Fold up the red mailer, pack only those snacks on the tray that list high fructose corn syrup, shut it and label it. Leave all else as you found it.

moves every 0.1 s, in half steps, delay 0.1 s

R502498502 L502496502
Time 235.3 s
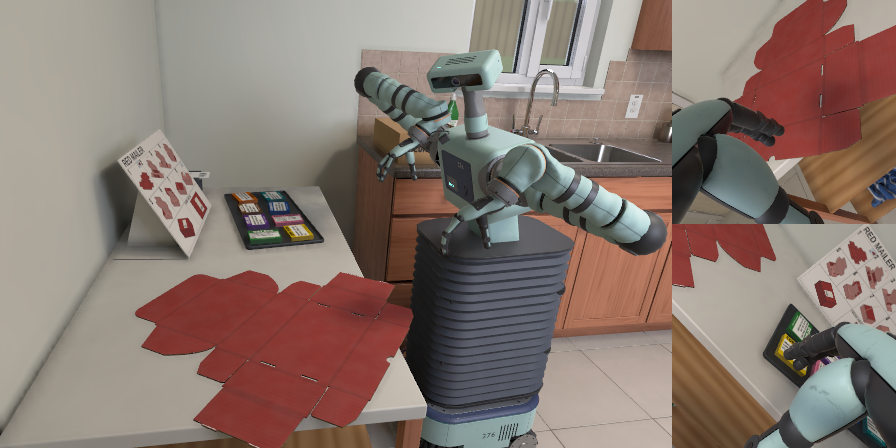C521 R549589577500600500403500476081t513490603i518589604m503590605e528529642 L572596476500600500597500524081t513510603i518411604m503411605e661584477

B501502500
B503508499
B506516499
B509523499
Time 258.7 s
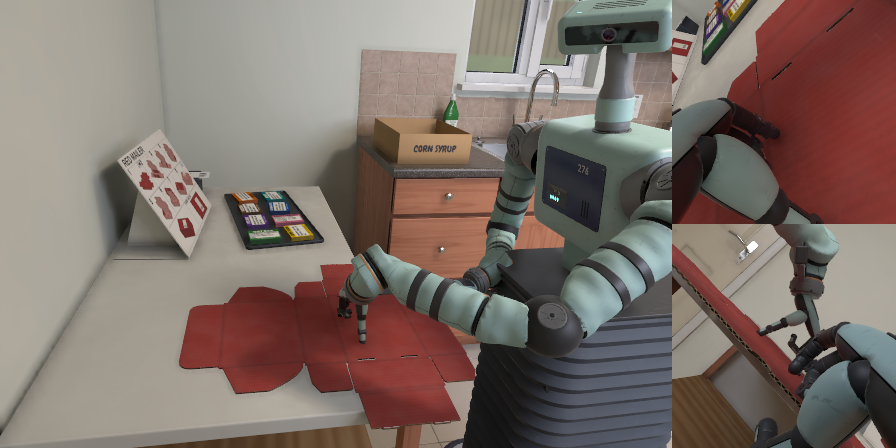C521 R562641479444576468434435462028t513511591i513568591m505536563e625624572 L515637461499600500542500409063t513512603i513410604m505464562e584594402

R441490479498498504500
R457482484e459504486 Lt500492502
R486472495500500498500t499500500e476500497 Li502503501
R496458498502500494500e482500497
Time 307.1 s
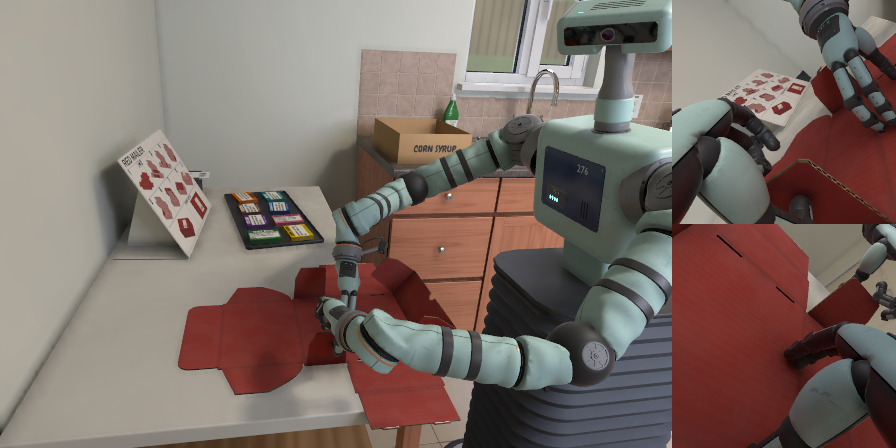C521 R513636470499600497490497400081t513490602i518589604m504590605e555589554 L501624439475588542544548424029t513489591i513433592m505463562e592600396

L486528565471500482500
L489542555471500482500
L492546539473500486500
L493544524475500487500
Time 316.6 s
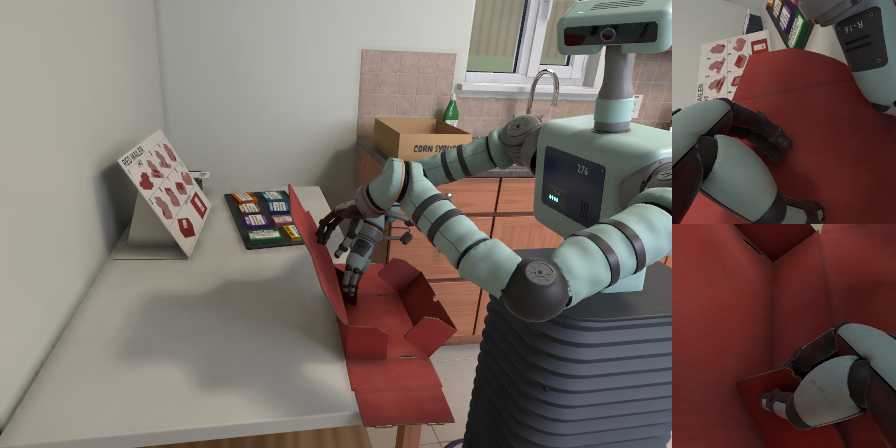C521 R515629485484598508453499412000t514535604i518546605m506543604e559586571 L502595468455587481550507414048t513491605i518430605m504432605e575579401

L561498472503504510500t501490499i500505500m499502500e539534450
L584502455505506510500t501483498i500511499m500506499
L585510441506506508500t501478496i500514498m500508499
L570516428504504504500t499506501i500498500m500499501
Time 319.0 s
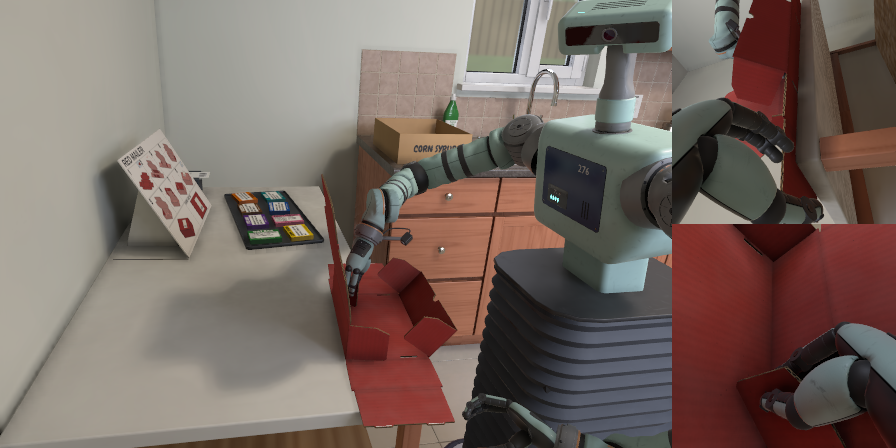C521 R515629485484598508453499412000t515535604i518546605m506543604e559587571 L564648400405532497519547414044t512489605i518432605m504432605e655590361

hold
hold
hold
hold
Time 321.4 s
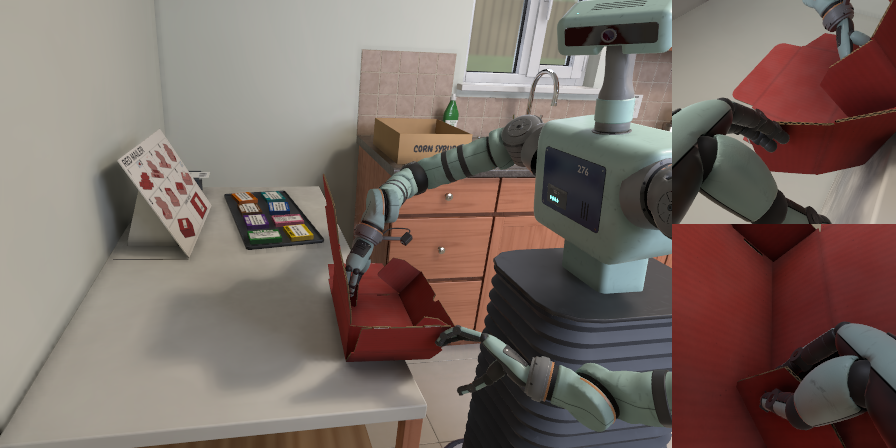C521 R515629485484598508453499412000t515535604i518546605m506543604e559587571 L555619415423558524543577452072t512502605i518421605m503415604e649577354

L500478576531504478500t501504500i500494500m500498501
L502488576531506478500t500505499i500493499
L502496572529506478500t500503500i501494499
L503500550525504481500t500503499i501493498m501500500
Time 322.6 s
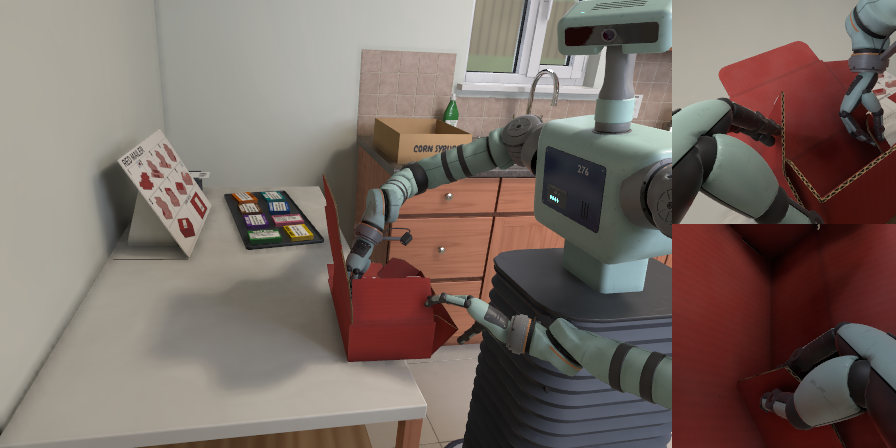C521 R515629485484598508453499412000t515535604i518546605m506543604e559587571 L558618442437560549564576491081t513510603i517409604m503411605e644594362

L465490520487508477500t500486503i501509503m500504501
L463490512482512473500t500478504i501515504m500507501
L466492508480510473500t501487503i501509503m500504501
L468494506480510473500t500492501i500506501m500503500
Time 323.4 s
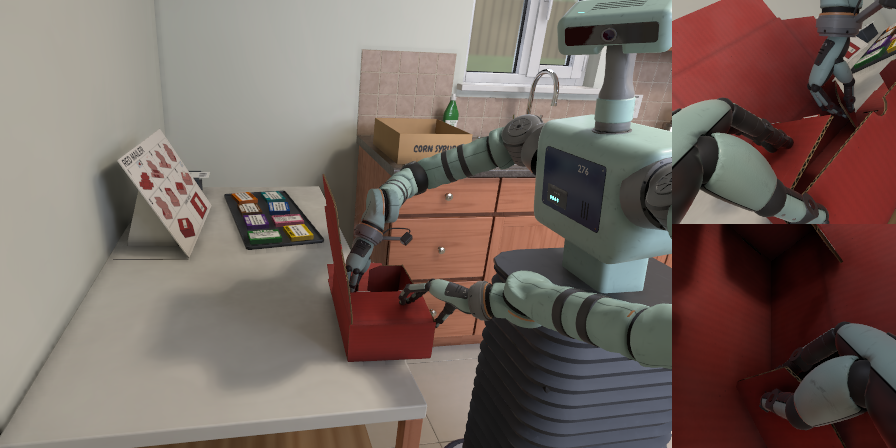C521 R515629485484598508453499412000t515535604i518546605m506543604e559587571 L547617445467586539582546467055t513492607i518428608m503419606e611566358

L492500498t500491499i499501499m500503500
Lt500491499i500501499m500503500
Lt500489499i500503499m500504500
L494500500498500498500t499496499i500499499m500501500
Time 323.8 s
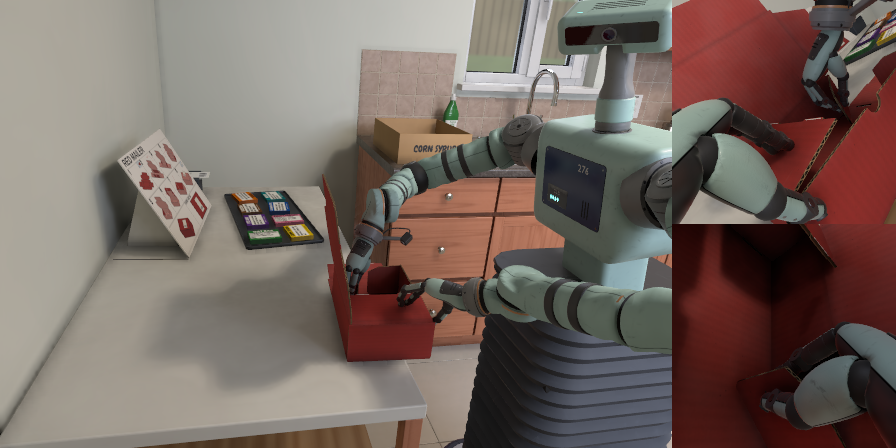C521 R515629485484598508453499412000t515535604i518546605m506543604e559587571 L547617445469587538583544465049t515488606i518430608m504423606e610564359

L490502503494502492500t499498499i500498498e465458512
L484506505487506487500t499495499i500499498m500500499e434416528
L484514505481508485500t499484498i500507498m500504500e422400543
L490520505477510483500t499482498i500507499e423400557
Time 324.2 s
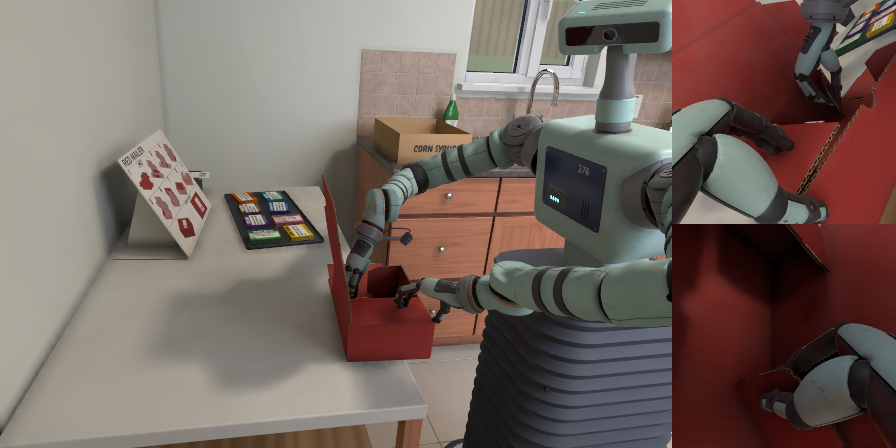C521 R515629485484598508453499412000t515535604i518546605m506543604e559587571 L546619446478592532584535459050t515489606i518431607m503423605e598549364

L496524500475510483500t499482497m500505500e430402564
L498524494477512485500t498483496i500507498m500511499e440412570
L501514486479520491500t497492498i500501499m500509499e469436546
L507504484484528499500t495502500i500497499m500508500e495460516
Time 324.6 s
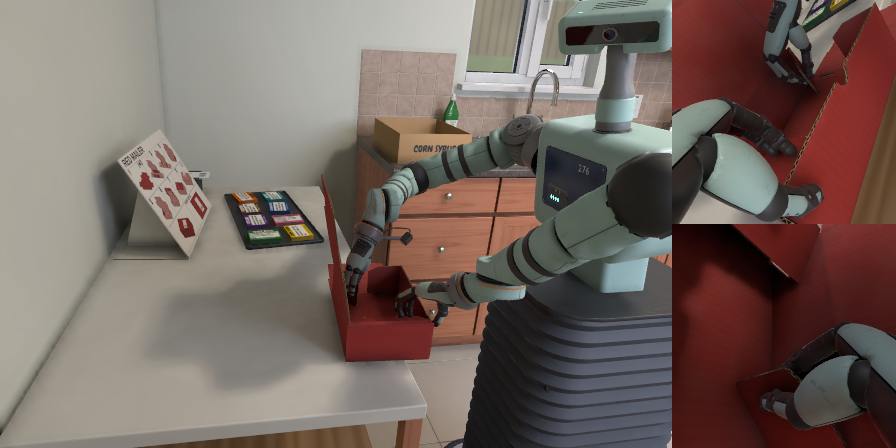C521 R515629485484598508453499412000t514535604i518546605m506543604e559587571 L547622445488597520583521448032t516477604i518439605m504426605e588535374

L509498485490528503500t496519501i500487500m500499500e504478504
L505496488494526502500t497512501i500496500m500506501e506488500
L503496490496524502500t499512500i500494500m500502500e508496496
L502498492496522502500t500504500i500498500m499505500e510500491
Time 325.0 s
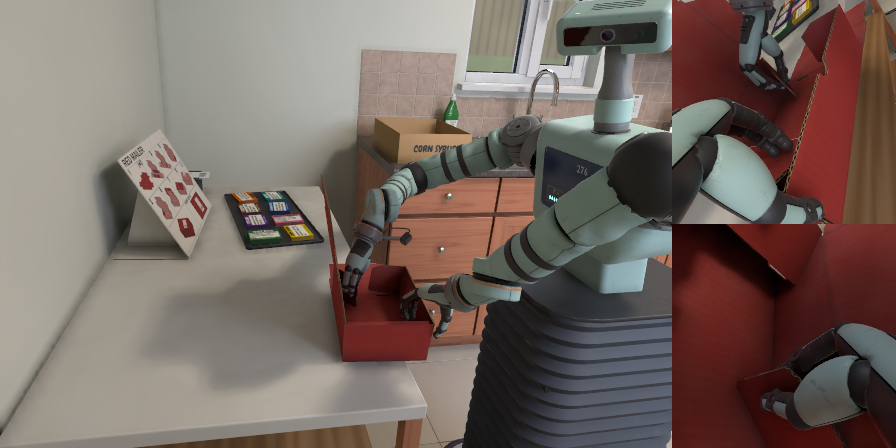C521 R515629485484598508453499412000t514535604i518546605m506543604e559587571 L549622442490598516568518429049t513490604i518431605m504426606e589529375

L498498492500522502500t500507500i500493500m499500500e515514481
L496498492502522504500t500503500i500497500m499502500
L495500490502520506500t500503500i500497500m500501500
L491498490502520506500t500498500i500503500m500501500
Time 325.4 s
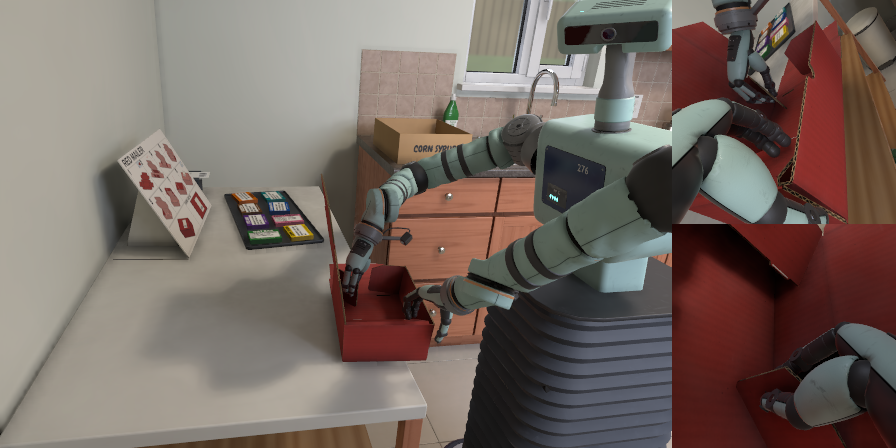C521 R515629485484598508453499412000t514535604i518546605m506543604e559586571 L548622441490598518554521419058t513495605i518426605m503424606e593534369

L478498493500526504500t500492500i500504500m500503500
L466496496498530502500i500504500
L464496504498524500500
L471496512498516498500i500501500
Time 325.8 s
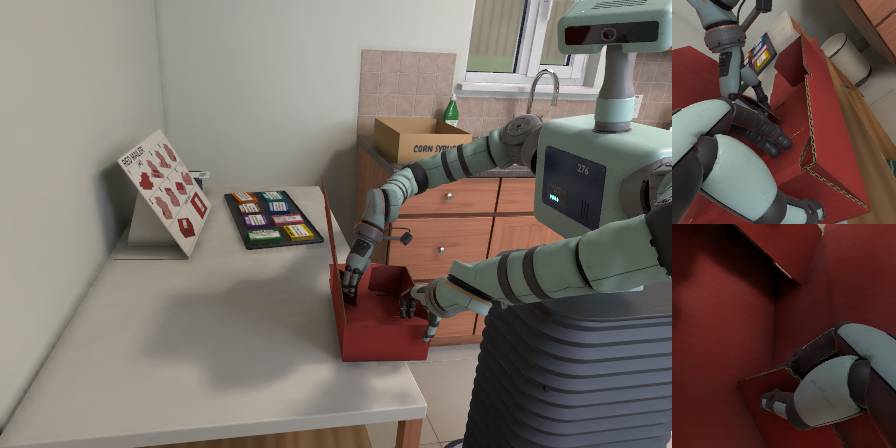C521 R515629485484598508453499412000t514535604i518546605m506543604e559586571 L543621440492598519537521409048t513489605i518429605m504426605e595545366

L479498513496514498500
L483502511496516500500
L482514505500514500500t500495500i500505500m500505500e490542507
L482526499502512502500t500492500m500504500e498556502
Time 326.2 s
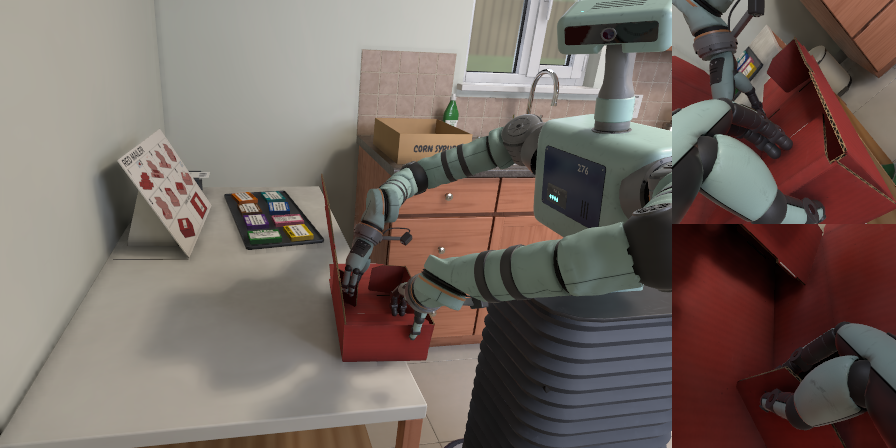C521 R515629485484598508453499412000t514535604i518546605m506543604e559586571 L539622442495598518526519405049t513490605i518431605m503428605e592550369

L488526495496508506500i500503500e498536502
L492522494493506512500t499492499i500502500e496512504
L494520496491506515500t499493499i500504500m500503500e494502504
L494518496487506513500i500505499m500504499e492498506
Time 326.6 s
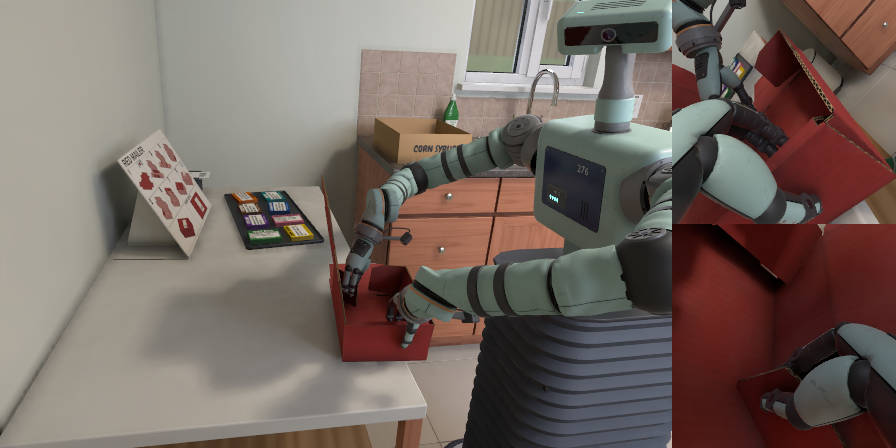C521 R515629485484598508453499412000t514535604i518546605m506543604e559587571 L537627440489598515519517403040t513484604i518433605m504431605e591554369

L492514498483506513500t500495499i499506499m500505499e485484513
L488510499477506513500t500494499i499506499m500505499
L488510499475506513500t500493499i499506500
L488510499475506511500t500493499i500506500m500503500
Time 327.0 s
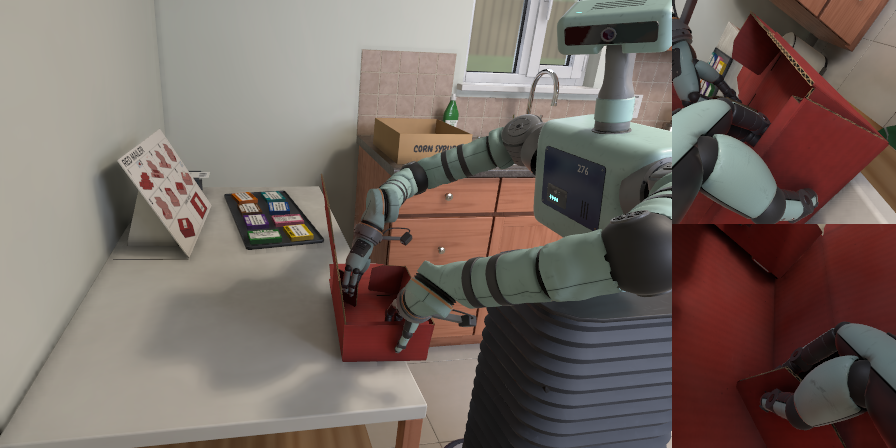C521 R515629485484598508453499412000t514535604i518546605m506543604e559586571 L535630440481598502513505401031t513481604i518437605m504436604e588550372

L486510497471504512500t500492499i500507500m500503500
L486512495469502510500t500491498i500507499m500504500
L490508497478500505500t499491498i500508498m500505499
Lt499491498i500507498m500505499
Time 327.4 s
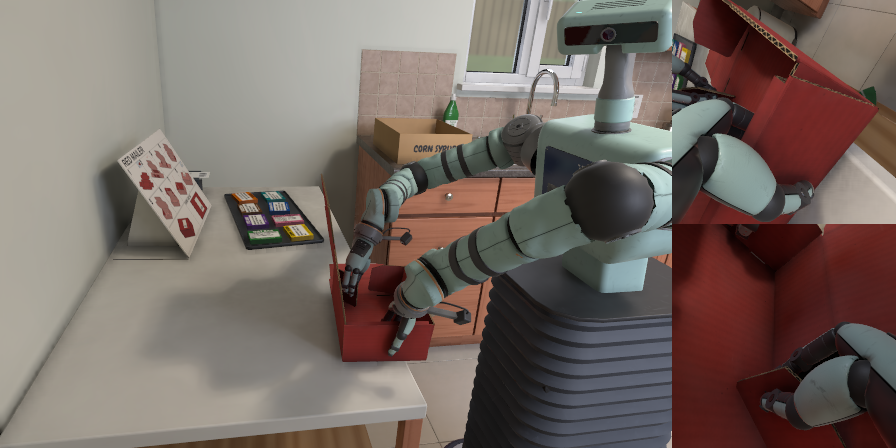C521 R515629485484598508453499412000t514535604i518546605m506543604e559586571 L532632438473594482511484402019t514474603i518444604m504441604e580537383

Lt499491498i500507499
Lt499490498i500507499m500504500
Lt500489497i499508498
Lt500487496i499508498m500504500
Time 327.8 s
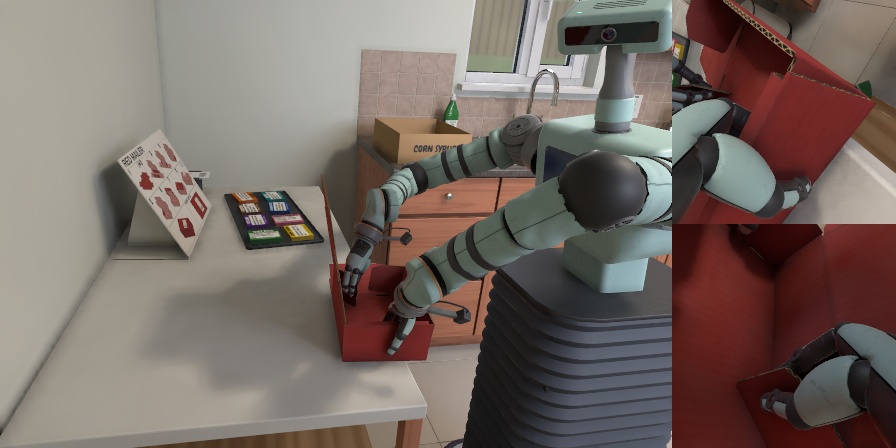C521 R515629485484598508453499412000t514535604i518546605m506543604e559586571 L532632437473594481511484402011t514471603i518448604m504446604e579536384

Lt499488496
Lt499493498i500502499m500501500
Rt503529484i498480489 Lt498498500i500498501m500498501
R496514504t501514494i499490496m499496498 Lt498500500i501497501
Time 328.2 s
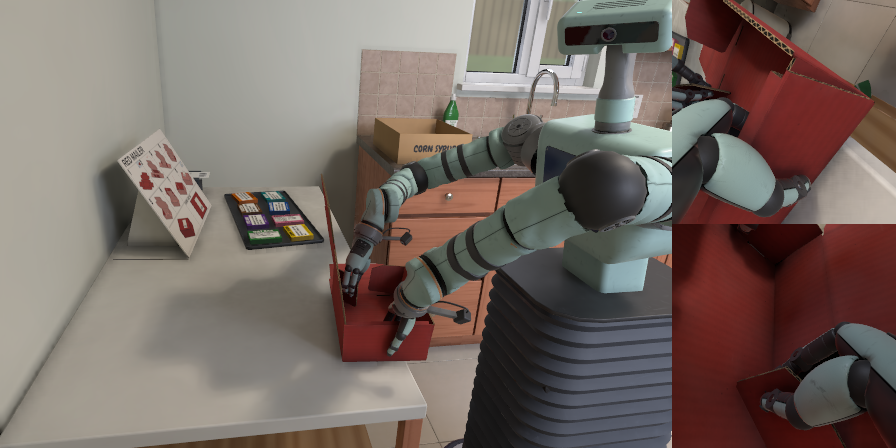C521 R515629485484598508453499412000t514535604i518546605m506543604e559586571 L532632437473594481511484402010t514471603i517449604m504448604e579536384

R496506504t500499500i501500500m500501500 Lt498501500i500497501m500497501
R494500504t500499500i501501500 Lt498501500
R494492504t500499500i500502500m501502500 Li500499500
R498490502t500499500m501502500 Lt500493498i500504498m500502499
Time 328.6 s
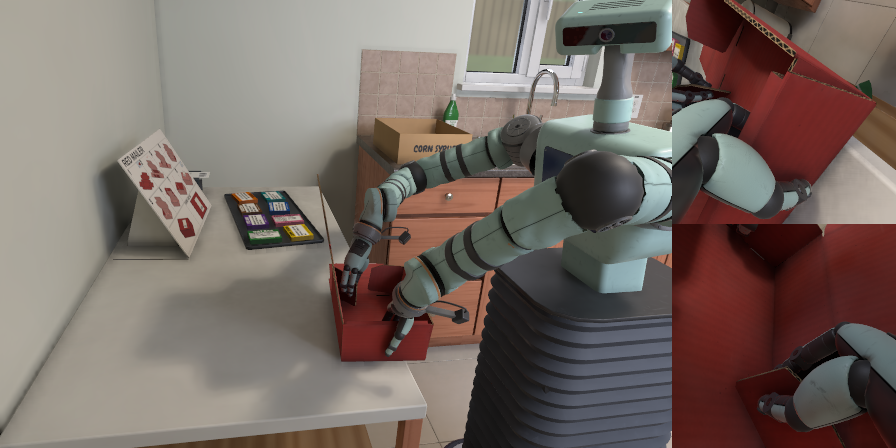C521 R514628485485598508453500412001t515532604i519547605m506545604e558586571 L531632438473594481511484402015t512473604i517446605m504445605e579536384

Rt500497500i500504500m501504500 L504498502t501484495i500510497m500505499
R502496500t499492500i500507500m500508501 Lt502479491i500514495m500507497
Rt498491500i500506500m498508501 Lt502483493m500505498
Rt498494500 Lt502484493i499514495m500505498
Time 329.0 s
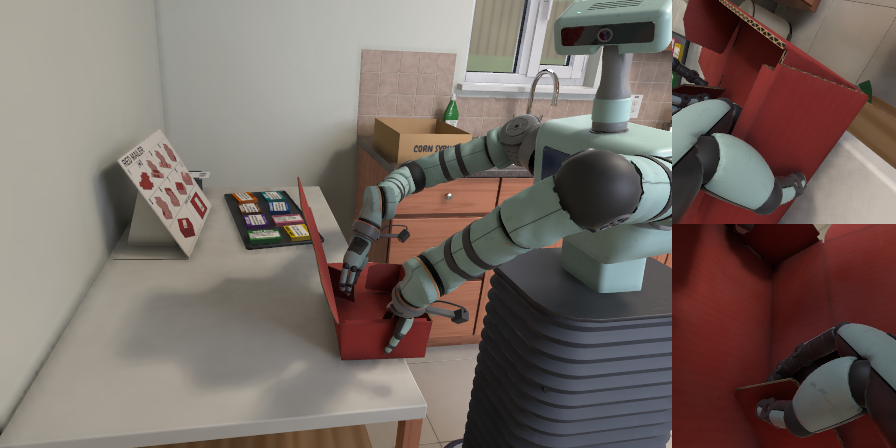C521 R514628485485598508453500412014t514526604i519553605m506552605e558585571 L531632438473594481511484402005t513466602i518449604m504449603e579536384

Rt499499500i499500500m498502500 Lt502485494
R506468508500500502500t499496500i499505500m498506500 Lt502484493m500506498
R515426515498498504500t500491500i499510500m499511500 Lt502483493i499514495
R522422541499494514500t500488500i500513500m499513500
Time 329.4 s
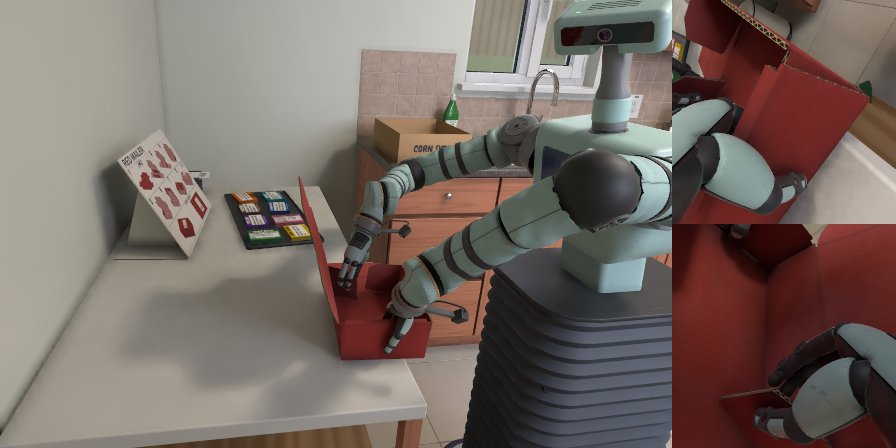C521 R515620487483598508454499411026t513520604i518559605m504559605e558581574 L531633438473594481511484402005t512467602i518450604m503450603e579536384

R528448572500488526500i500509500
R529470590498486532500 L502504502505502510500t502481492i499515494m501506498
R528480595498486532500 L500514506513504519500e524560457
R529492592498486532500 L500516500511504521500e538590438
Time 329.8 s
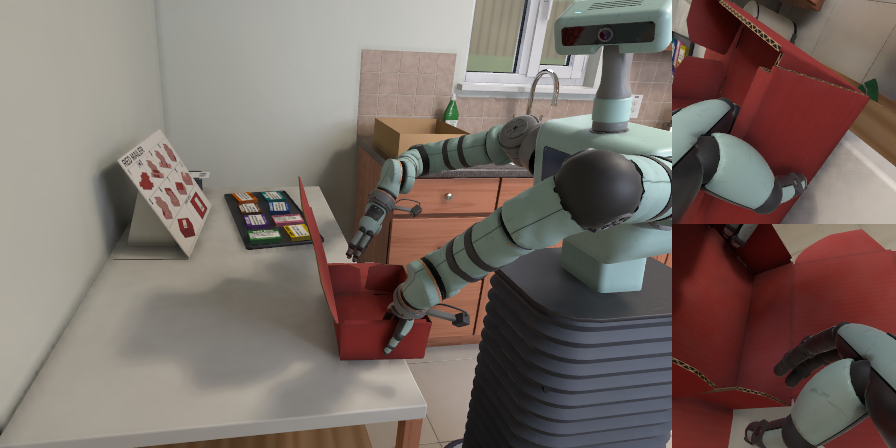C521 R520612505461592503464488408044t513511604i518567605m503568605e570576594 L531633439466593486511489401004t511468603i517452604m504451604e581540380

R533504586498486534500 L499520490507500516500
R535518584496488534500 L498524492505500512500t504479491i500513495
R537534582492488535500 L498528494503500510500
R542548576492490535500 L496530492
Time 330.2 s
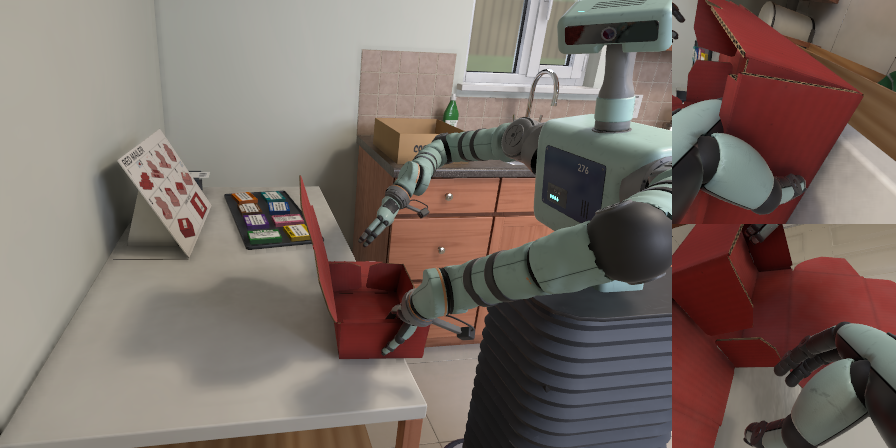C521 R527615524438578495477476406044t513511604i518568605m503568605e593572611 L530634439457590490512495401004t511468603i517452604m504451603e587550373

R546558569492490535500 L496528492500502504500
R552562559490492535500
R559566551490496537500
R566566538490500537500
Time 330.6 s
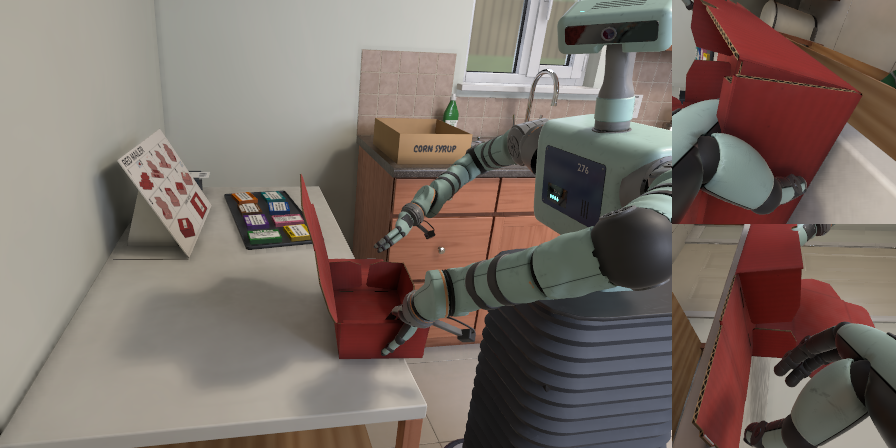C521 R539627537421559485491464407044t513511604i518568605m503568605e624586613 L530634439456590490512495401004t511468603i517453604m504452603e587550373

R572564526490502535500
R553544513491502525500 L496528492
R520518503
hold
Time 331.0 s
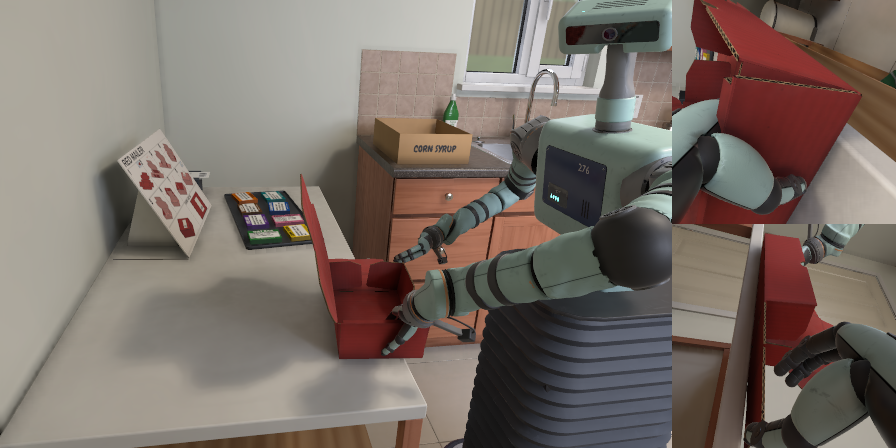C521 R550636541411542482498457410044t513511604i518568605m503568605e646598602 L531634439456589490512495401004t510469603i517453604m504452603e587550373

hold
hold
hold
hold
R494500494
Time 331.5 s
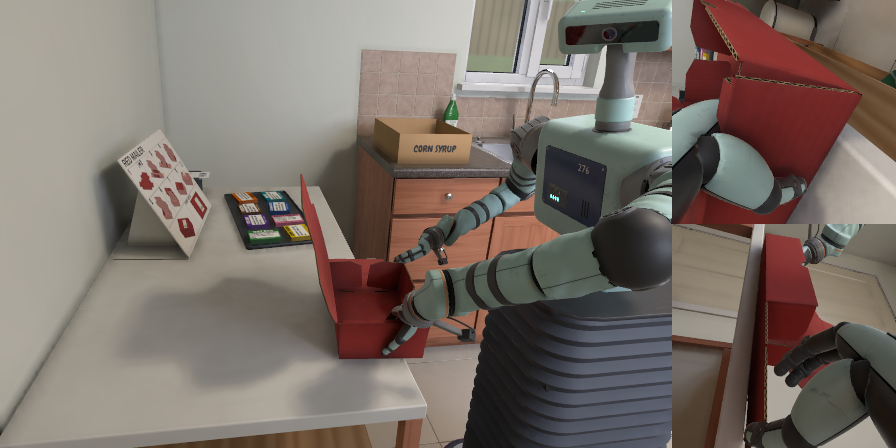C521 R549636541411543482497457410044t513511604i518568605m503568605e646598602 L530634439456589490512495401004t510469603i517453604m504452603e587551373

R492500494
hold
R496498496
hold
hold
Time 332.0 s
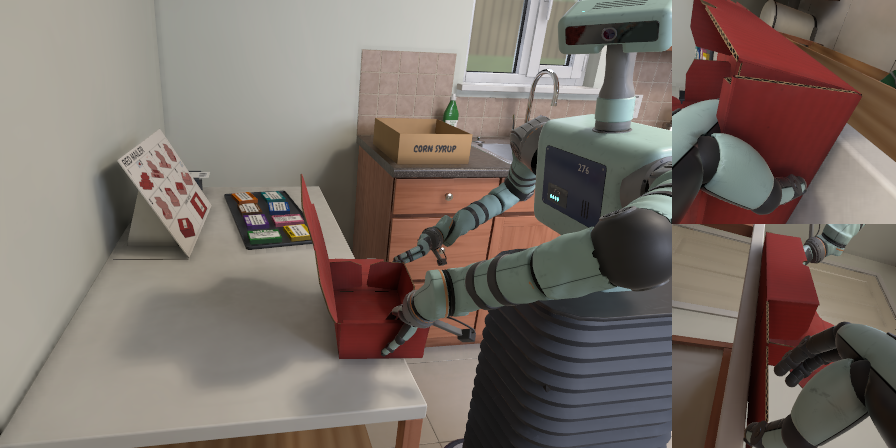C521 R549636541411543483497458410044t513511604i518568605m503568605e645598602 L530634439456589490512495401004t510469603i517453604m504452603e587551373

L496512492
L496500492t504483494i500509497m500503499
L496500492t501494498i500504498m500502499
L498500494t499501500i500500499m500500499
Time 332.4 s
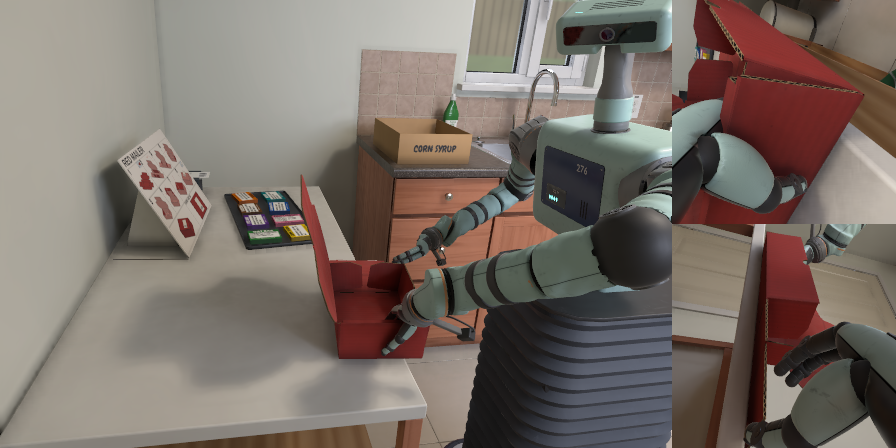C521 R548637540411543483497458409044t513511604i518568605m503568605e645598602 L530633438456589490511495401005t511469604i517452604m504451604e587550373

L502500496500500502500t499502500i500499500m500499500
Lt500502500i500499500m500499500
Lt500502500i500498500m500498500
Lt500507500i500494500m500494500
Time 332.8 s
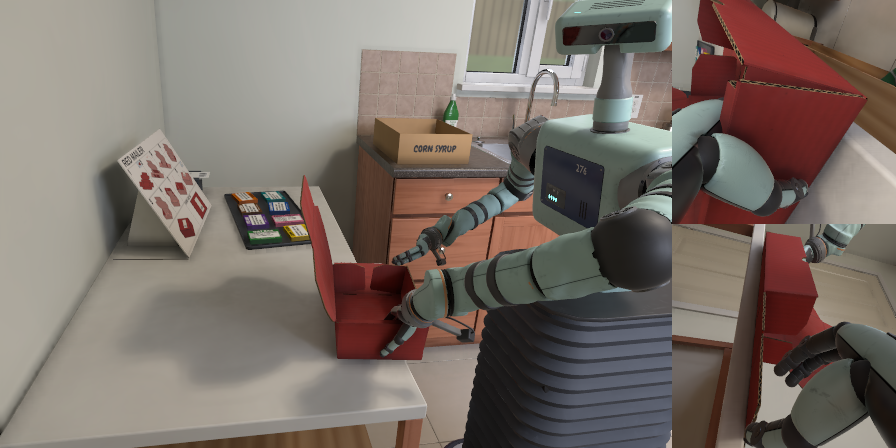C521 R548636540411543483497458409044t513511604i518568605m503568605e645598602 L530633438456589490511495401010t510472604i517450604m504449604e587550373

Lt501510501i500488501m500490501
Li500490501m500492501
Lt502505500i500495501
hold
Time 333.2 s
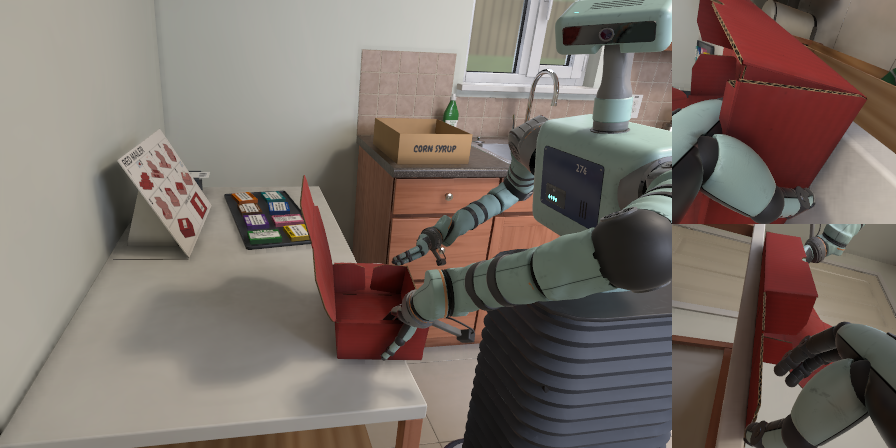C521 R548636540411543483497458409044t513511604i518568605m503568605e645598602 L530633438456589490511495401029t512481604i517439605m504440605e588550372

Lt501501500m499500500
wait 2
L502500500500500500500
L504498502495500490500
L506494502489498481500
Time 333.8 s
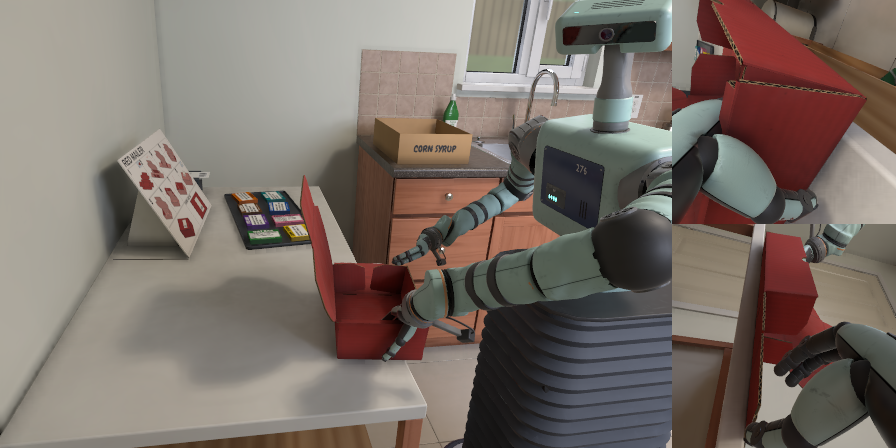C521 R548636540411543483497458409044t513511604i518568605m503568605e645598602 L530634438457590489511494401030t512482604i517439605m503440605e586548374

L504490502487498479500e466446544
L504490502489498479500
L504492502493498486500
hold
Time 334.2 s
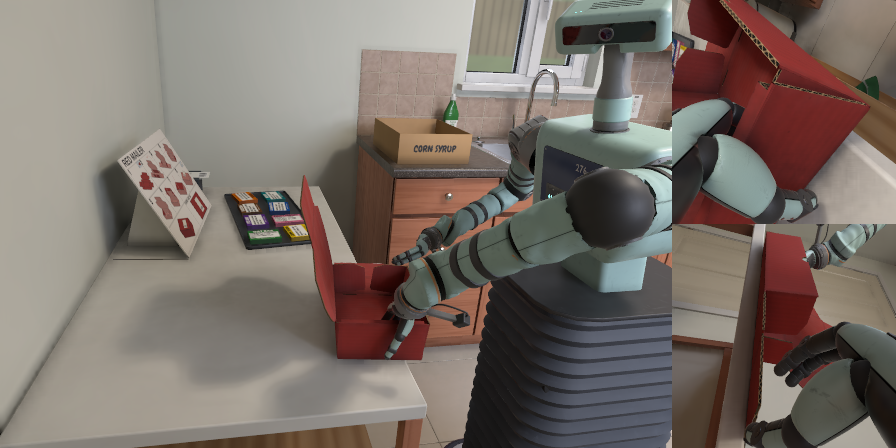C521 R548636540411543483497458409044t513511604i518568605m503568605e645598602 L531632438472594481511484402030t512482604i517439605m503440605e581540381

hold
hold
hold
hold
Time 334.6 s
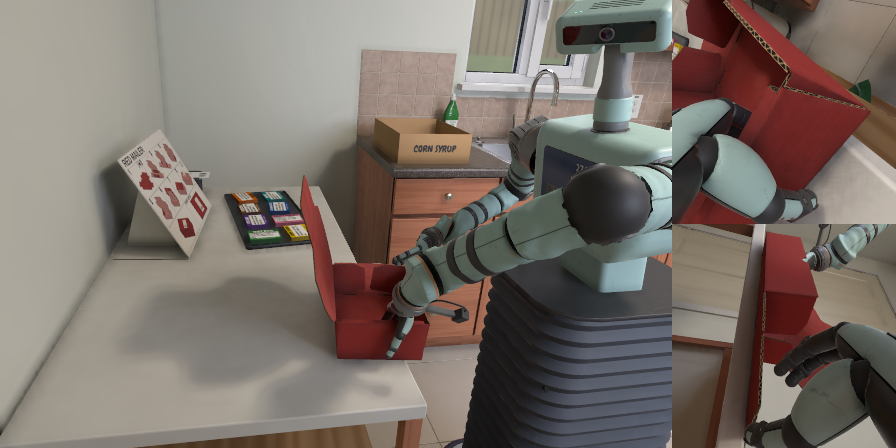C521 R548636540411543483497458409044t513511604i518568605m503568605e646598602 L531632438473594481511483402030t512482604i517439605m503440605e581540381

hold
R504496500 L504498500
R506496502 L508498500
hold
hold
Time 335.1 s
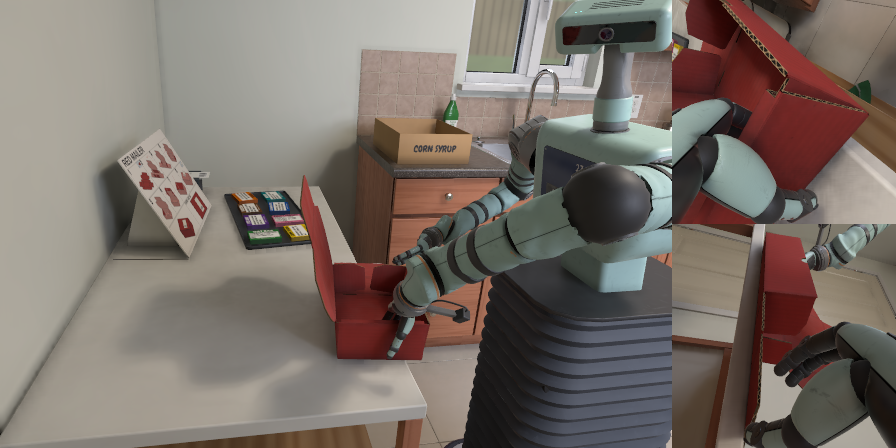C521 R549636541411543482497458409044t513511604i518568605m503568605e646597602 L532632438472594481511483402030t512482604i517439605m503440605e581540381

R502498500 Lt500499500
Lt500495500i501505500m500504500
hold
Lt500495500i500505500m500504500
Lt500496500i500505500m500504500
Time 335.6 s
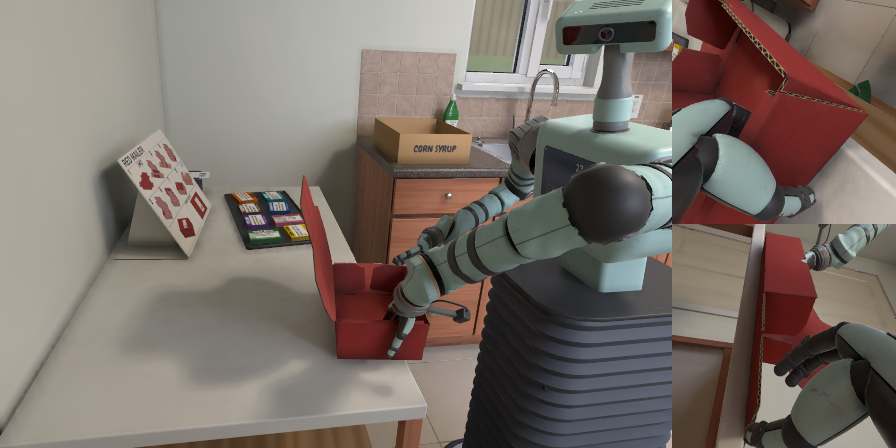C521 R549636541411543483497458409044t513511604i518568605m503568605e646597602 L532632438473594481511483402021t513477604i518444605m503443605e581540381

Lt500496500i500505500m500504500
R502498500 Lt500496500i500505500m500504500
Lt500496500i500505500m500504500
Lt500501500i500500499m500504501
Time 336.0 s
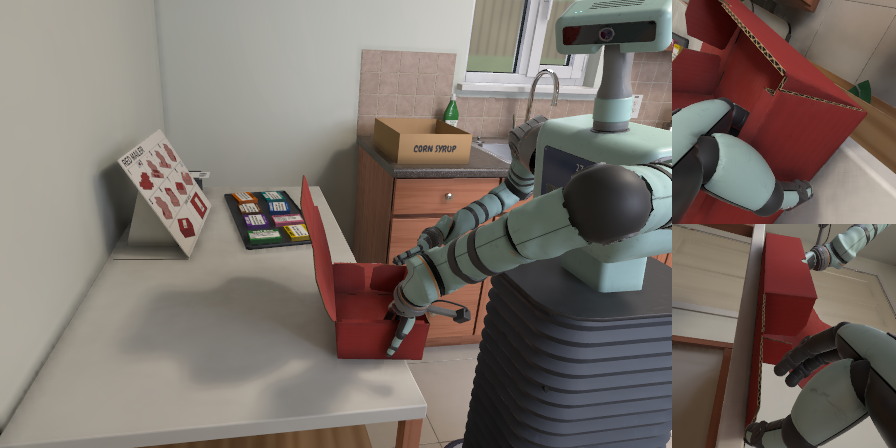C521 R549636541411543483497458409044t513511604i518568605m503568605e646597602 L532632438473594481511483402012t513473605i518449606m503448605e581540381

Lm500505500
Lt501494498i499506498m500501499
Lt502482494i499513496m501503497
Lt503475490i499517494m501506496
